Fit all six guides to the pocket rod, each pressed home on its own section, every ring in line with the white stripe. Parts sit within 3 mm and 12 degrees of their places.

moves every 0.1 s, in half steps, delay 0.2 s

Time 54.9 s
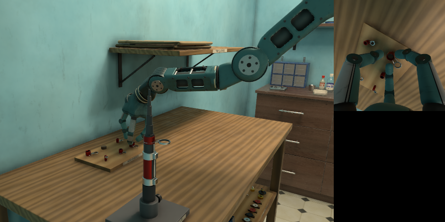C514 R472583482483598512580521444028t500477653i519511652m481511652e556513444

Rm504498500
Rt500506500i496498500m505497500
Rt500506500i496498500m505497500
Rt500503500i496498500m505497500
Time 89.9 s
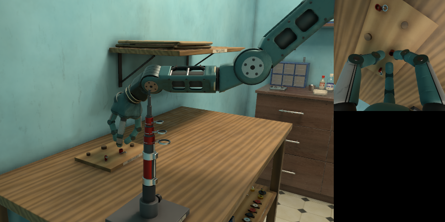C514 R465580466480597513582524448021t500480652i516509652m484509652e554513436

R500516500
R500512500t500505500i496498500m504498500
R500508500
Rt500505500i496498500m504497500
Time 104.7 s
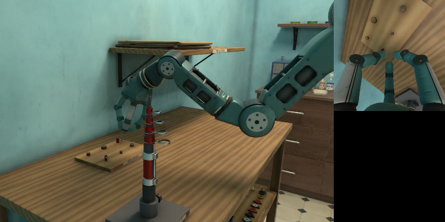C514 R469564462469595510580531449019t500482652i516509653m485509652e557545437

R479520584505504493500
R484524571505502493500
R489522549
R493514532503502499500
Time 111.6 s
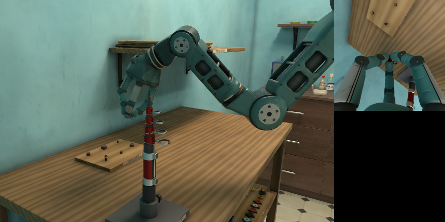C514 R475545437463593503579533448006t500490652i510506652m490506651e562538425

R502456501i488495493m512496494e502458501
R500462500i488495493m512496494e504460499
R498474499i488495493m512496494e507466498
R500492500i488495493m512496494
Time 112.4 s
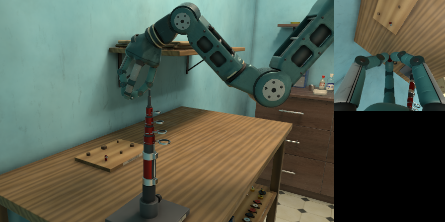C514 R475534437463593503579533448005t500490652i510506651m490506651e563526425

R501496496i488495493m512496494
R503492486i488495493m512496494
R506484470501498498500i488495493m512496494
R513474450500496494500i488495493m512496494
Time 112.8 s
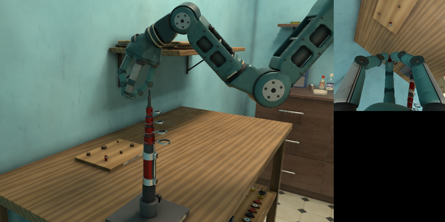C514 R475533436463593503579533448006t500490652i510506651m490506651e563526425

R518464430501496492500i488495493m512496494
R521456414501496490500i488495493m512496494
R524452405502494488500i488495493m512496494
R525450403503494486500i488495493m512496494
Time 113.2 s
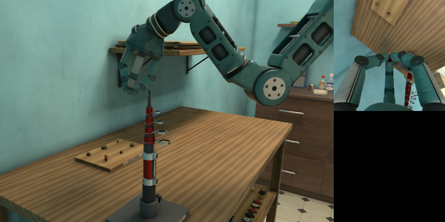C514 R479526422467594503582530450006t500490652i510506651m490506651e559523418

R528452402503494486500i488495493m512496494
R530460400503494484500i488495493m512496494
R531470403503494484500i488495493m512496494
R531482409503494484500i488495493m512496494
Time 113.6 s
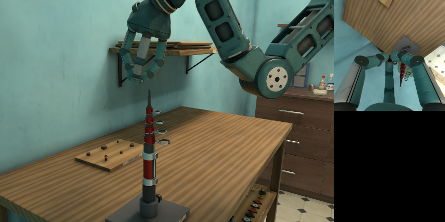C514 R485517401477597504586522455006t500490652i510506651m490506651e553516404

R527492423505496487500i488495493m512496494
R519498445504496489500i488495493m512497494
R509500467i488495493m512497494
R505500487i488495493m512496494
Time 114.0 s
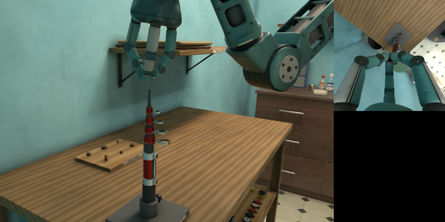C514 R491514385486599506590515458006t500490652i510506651m490506651e553510394

R501500498i488495494m512496494
Ri488495494m512497494
Ri488495494m512497494
R500502500501500498500i487495493m512497494
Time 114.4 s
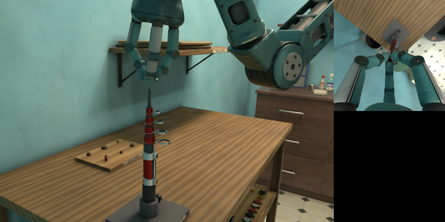C514 R491514383487599506590515459006t500490652i510506651m490506651e553510393

R500510500499500497500i487495493m512497494
R499518502i487495493m512497494
R499524502i487495493m512497494
R501524503i487495493m512497494
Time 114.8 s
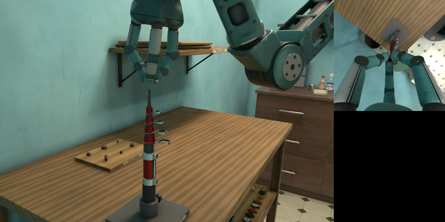C514 R491516383488599506590513459006t500490652i510506651m490506651e553510393

R500520500i487495493m512497494
R500516500t500507497i487495493m512497494
R500514500i487495493m512497494
R500510500i487495493m512497494
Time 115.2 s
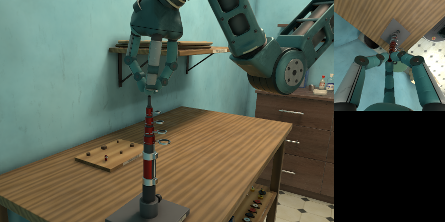C514 R491521383488599506590513459006t500490652i510506651m490506651e555513394

Ri487495493m512497494
Ri487495493m512497494
R500500500i487495493m512497494
Ri487495493m512497494
R500502500t500514492i480491487m520493488
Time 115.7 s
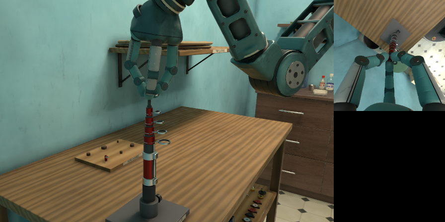C514 R491522383488599506590513459006t500490652i510506651m490506651e556514395

R500508500t500527482i466482470m534484472
R500514500t500537468i456476448m543477450
R500514500i456476448m543477450
R502514501t500535470i456476447m543478451
R504520501t500533472i456476449m542478452
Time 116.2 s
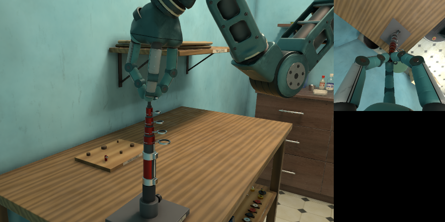C514 R491524383488599506590514459002t500493650i510506651m492505650e556515395

R504528501i456476449m542478452
R504530501i456476448m543478452
R504536501i456476449m542479453
R504542501t500535470i457475451
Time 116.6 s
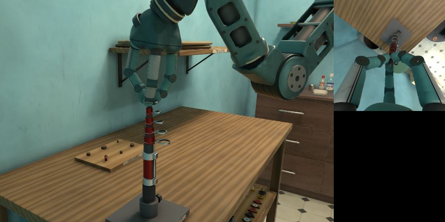C514 R491526383487599506590514459002t500493650i510506651m492505650e558516396

R502546501
hold
hold
R502526501
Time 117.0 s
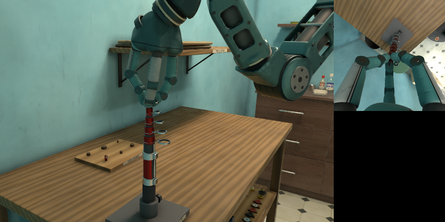C514 R491527383485599505590515459002t500494649i510506650m492505649e558516396

R500514500
R500504500
R500496500
R502496501
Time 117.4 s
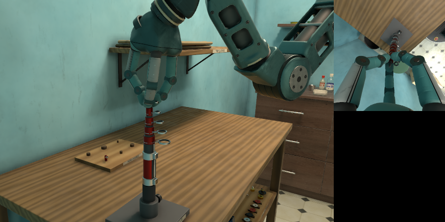C514 R491527383487599506590514459002t500494649i511506650m492505649e557516395

hold
hold
R500498500t500519487i473484479m525486480
Rt500501500i499500500m501500500
Rt500499500i500500501m499500500
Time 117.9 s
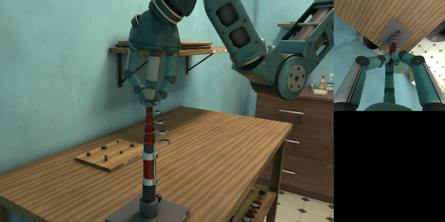C514 R491526383488599506590513459002t500494649i511506651m492505649e557515395

Rt500499500i501500500
R500496500t500499499m500500499
R500486500i500500499m500500499
R500468500i500500499
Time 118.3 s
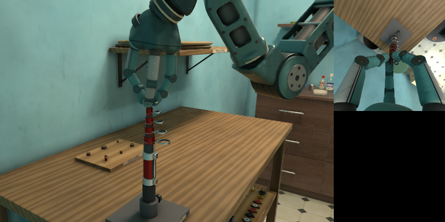C514 R491526383488599506590513459008t500491651i513508652m490506650e557515395

R499454502t500500499
R494452513499500502500t500497500
R485460526498500506500t500495502i501500501m498501502
R472486545497500508500t500495502m497502502
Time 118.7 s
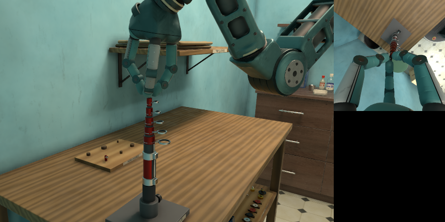C514 R490519383487599506590514459008t500490649i513508651m490506650e553511394

R462512561499500510500t500496502i501501501m497502502
R457534576499502510500t500497501m497502501
R454542584499502510500m498501501
R455550588499500508500
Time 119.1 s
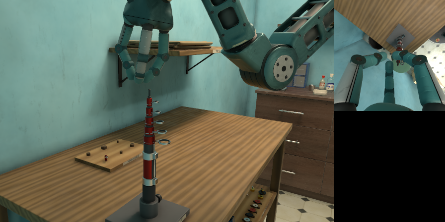C514 R484517394482598504589519458015t500485652i514508652m487508652e552513402

R457554587501500509500
R460558586501500509500
R462560584504500508500
R464562585505502504500
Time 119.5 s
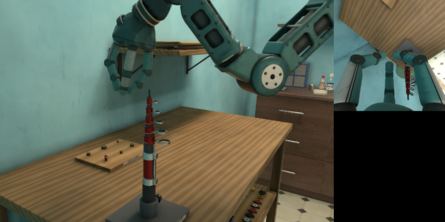C514 R474528412476597504587524458017t500483652i514508652m485508652e554518414

R465560583506502502500
R467560584506502500500
R467560582506500500500
R471554577506500500500
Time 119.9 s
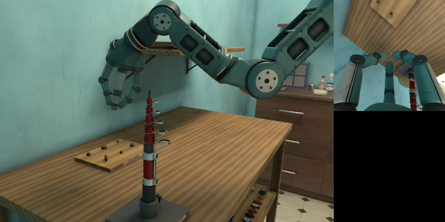C514 R466541430474596508587527458017t500483652i514508652m485508652e555520422

R475546565
R482534547504500501500
R490522530
R495510513502500501500
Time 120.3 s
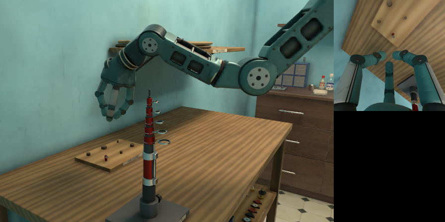C514 R460552446475596511587527458017t500483652i514508652m485508652e554519428

R499502504
hold
hold
R500500500
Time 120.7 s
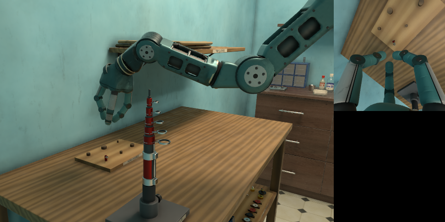C514 R459554448475596512587528459017t500483652i514508652m485508652e553519429

R500510500e500510500
R500526500e500526500
R500542500e500540500
R500550500e500544500
R500552500e503544499
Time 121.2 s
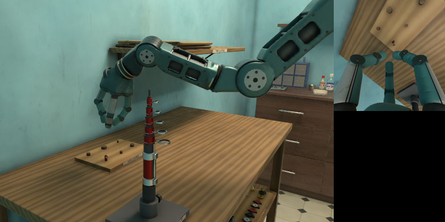C514 R459559448475596512587528459017t500483652i514508652m485508652e554523429

R500546500e500542500
R502532501e498540499
Re498526499
hold
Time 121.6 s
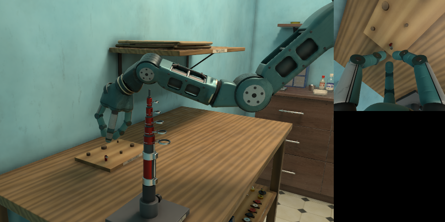C514 R460569448475596512587528459017t500483652i514508652m485508652e554533429

hold
hold
R500502500
hold
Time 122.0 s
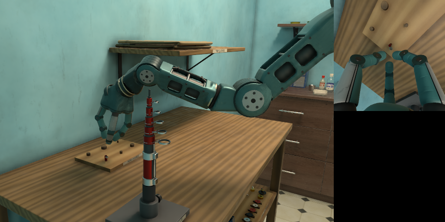C514 R460569448475596512587528459017t500483652i514508652m485508652e554534429

R494508504
R487516508500496500500
R478528514500492500500
R473538518500492500500
R476544515500492500500
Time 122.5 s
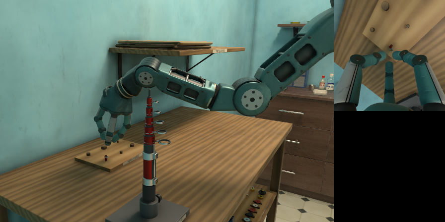C514 R458571449475596512588528461017t500483652i514508652m485508652e552532430

R484546509
R494540504500498500500
R497530501
R500522500
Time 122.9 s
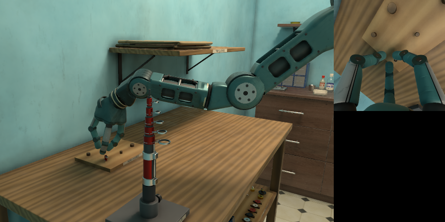C514 R453581452475596510589527464017t500483652i514508652m485508652e549529432

R502516501
R507510498
R512504496
R514502496
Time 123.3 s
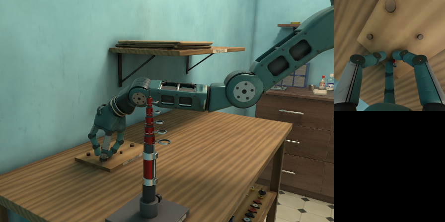C514 R453585452475596510589527465017t500483652i514508652m485508652e549529432

R513502500
R506502500
R501502496t500502500i498499500m502499500
R497502497t500504500i497498500m503498500
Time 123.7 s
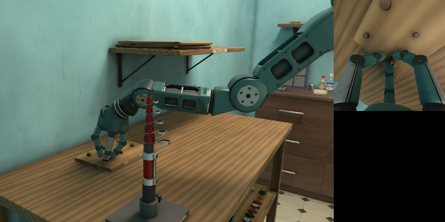C514 R456585452474596510589528465016t500483652i514508652m486508652e552532432

Rt500504500m503498500
R498502499t500504500i497498500m503498500
R500502500t500504500i497498500m503498500
Rt500504500i497498500m503498500
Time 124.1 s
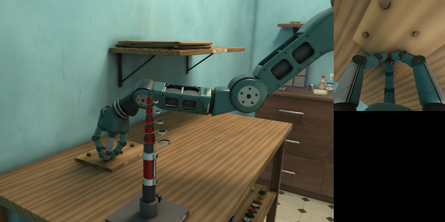C514 R456585451475596510589527465009t500487652i511507652m489506652e552531431

Rt500504500i501501500m499501500
Rt500502499i496498498m504498498
Rt500505496i491495495m509495495
R500496500t500508495i487493493m513493493
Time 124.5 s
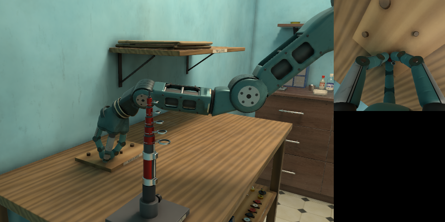C514 R456585451474596510589528465006t500491653i510506652m490506652e552531431

R500488500
R498476499
R500470500
R500470500
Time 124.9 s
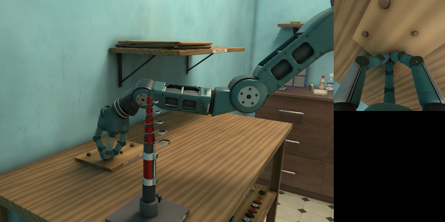C514 R456584451475596510589527465003t500491651i509505652m491505652e552532431

R500476500m511494493
hold
R499494502
hold
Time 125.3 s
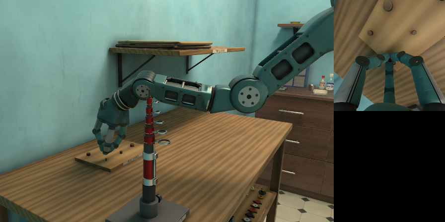C514 R456578451474596510589528465003t500491651i509505652m491505651e552531431

R500500500
R501500498
R503496491499500502500
R509490480497500503500i488494493m511495494
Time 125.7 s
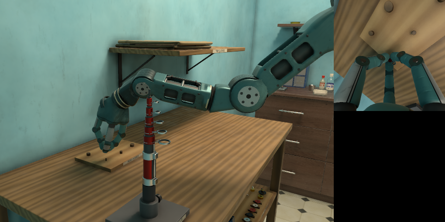C514 R456578451474596510589528465003t500491651i509505652m492505651e552531431

R519480462495502502500
R527470448494504504500
R532462433493504508500
R539458423490504509500t500506497i488494493m511495494
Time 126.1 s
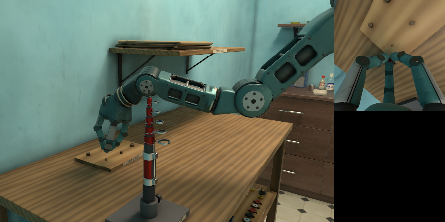C514 R459574444472596508588529463003t500491651i509505652m491505651e556536428

R543456420489504507500i488494493m511495494
R544456422489504507500i488494493m511495494
R539462431491502507500i488494493m511495494
R533468442492502506500i488494493m511495494
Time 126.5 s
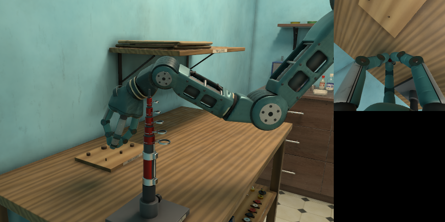C514 R468565427466594502585532458003t500491651i509505652m491505651e563541422

R523476459495502502500i488494493m511495494
R515484474496502501500i488494493m511496494
R506494487i487494493m511496494
R501498496i487494493m511496494
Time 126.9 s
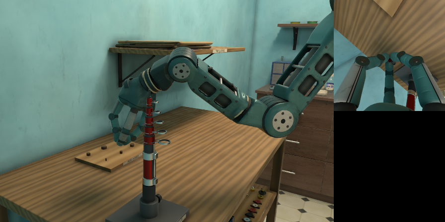C514 R473559418463593499583533455003t500491651i509505652m491505651e567543418

Ri487494493m511496494
Ri488494493m512496494
Ri488494493m512496494
R500492500i487494493m512496494e500494500
R500476500i487494493m512496494e500478500
R500460500i487494493m512496494e500464500
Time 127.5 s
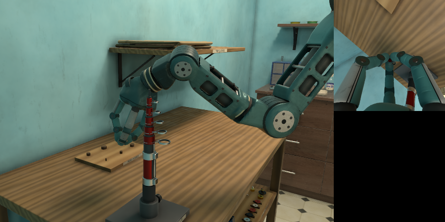C514 R473559417463593498583532455003t500491651i509505652m491505652e566543418

R500450500i487494493m512496494e498456499
R500448500i487494492m512496493e498456499
R500454500i487494492m512496493e500458500
R500458500i487494493m512496494e502460501
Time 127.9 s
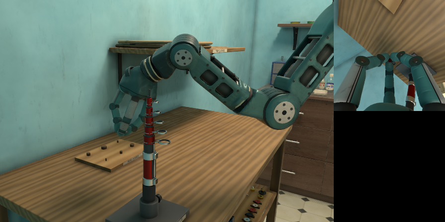C514 R473550417463593498583533455003t500491651i509505652m491505652e566534418

R500462500i488495493m512496494e502460501
R500460500i488495493m512496494e502460501
R502460501i487495493m512496494e502460501
R500462500i487495493m512496494e504460501
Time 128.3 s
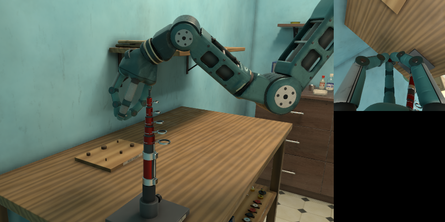C514 R473541417463593498583532455003t500491651i509505652m491505652e566525418

R500474500i487495493m512496494e506464500
R500488500i487495493m512496494e506480500
Ri487495492m512496493
Ri487495492m512496493
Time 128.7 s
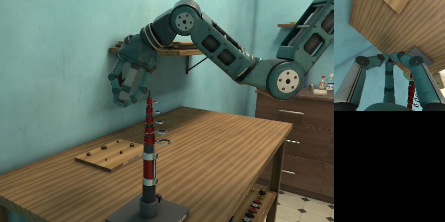C514 R473534417463593498583532455003t500491651i509505652m491505652e567518418

Ri487495493m512496494
Ri488495493m512496494
R500496500i487495493m512496494
R503490492501500498500i487495493m512496494
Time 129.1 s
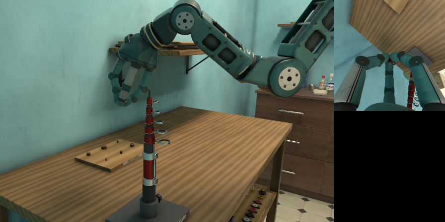C514 R473534417463593498583532455003t500491651i509505651m491505652e566518418

R506478483501500496500i487495493m512496494
R509462469501502490500i487495493m513496493
R513448456501502485500i487495493m513496493
R521438440502502482500i487495493m513496493
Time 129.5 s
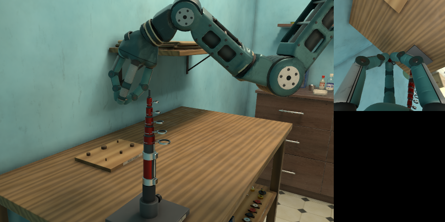C514 R474531415465594499584531455003t500491651i509505651m491505652e564516416

R532438426505502480500i487495493m513496494
R541446417505502479500i487495493m513496494
R548458417507502479500i487495493m513496494
R546474423507502479500i487495493m513496493
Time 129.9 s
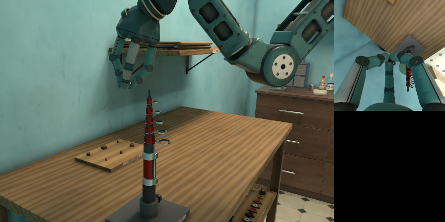C514 R480519401477597501586521454003t500491651i509505652m491505652e556508405

R540490433507502481500i487495493m513496493
R529498453503500486500i487495493m513496493
R519502469501500492500i487495493m513496493
R509502486501500496500i487495493m513496493
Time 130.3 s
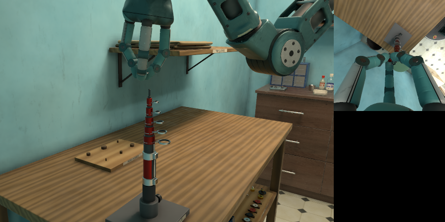C514 R489514386491599507588511454003t500491651i509505652m491505652e554503395

Ri487495493m513496493
Ri487495492m513496493
Rt500506497i487495492m513496493
R500500500i487495493m513496493
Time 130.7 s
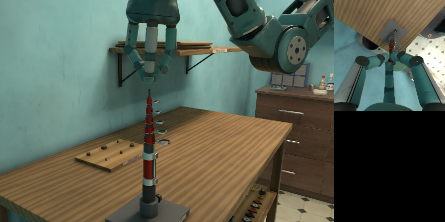C514 R491515383493600507588509454003t500491651i509505652m491505652e555502394

R500506500498500499500i487495493m513496493
R500512500i487495493m513496493
R499516502i487495493m513497493
R500514500499500502500i487495492m513497492
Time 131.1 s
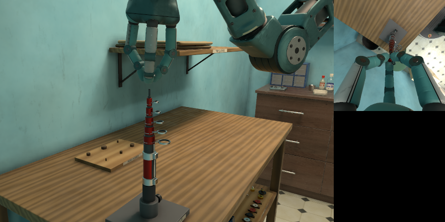C514 R491515383494600507588509454003t500491651i509505651m491505652e555503394

R500512500i487495493m513497493
R500510500i487495493m513497493
R500508500i487495493m513497493
Ri487495493m513497493
